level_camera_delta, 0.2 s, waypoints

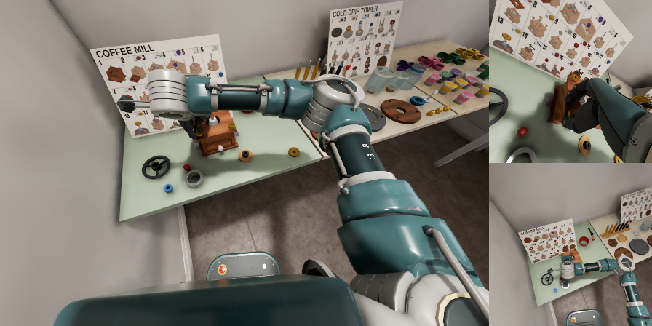R -163 383 373, 0 100 0, -8 0 100, 31, tips 13 22 125, 24 69 125, 6 69 125, -10 40 66, -21 39 59. Base. Camera 505, 0 84 54, 100 0 0

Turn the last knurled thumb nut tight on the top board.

R516501483500500500497t503504500i500500500m500500500r500500500l500500500 B500500500
